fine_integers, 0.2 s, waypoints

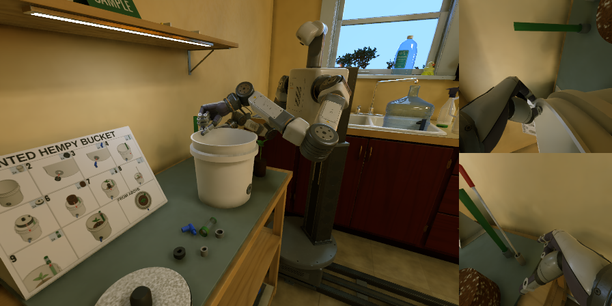R 545 -79 93, 33 71 -62, 92 -40 4, 72, tips 15 -12 123, 16 105 124, 6 44 75, -10 40 66, -21 39 60. L 628 251 240, 57 50 -65, -66 75 0, 0, tips 16 -39 124, 17 -51 125, 6 -45 63, -10 -42 57, -22 -41 51. Base. Camera 682 1088 456, -18 -92 -34, -98 19 1
54480,-7933,9300,-20707,-13786,-10270,7194,1510,-1229,12299,1556,10548,12381,613,4382,7469,-1015,4034,6649,-2118,3880,5969,62808,25099,24013,-8164,21542,3725,0,1566,-3879,12379,1670,-5063,12509,606,-4452,6331,-1021,-4153,5678,-2156,-4081,5150,0,0,0

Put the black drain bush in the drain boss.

54465,-7918,9312,-20707,-13788,-10272,7153,1492,-1201,12307,1572,10563,12423,599,4401,7477,-1020,4039,6619,-2154,3811,6016,62346,24984,24005,-7382,21841,3418,0,1744,-5628,11708,2059,-3283,11709,606,-4462,6328,-1047,-4178,5666,-2153,-4179,5053,-14,15,2
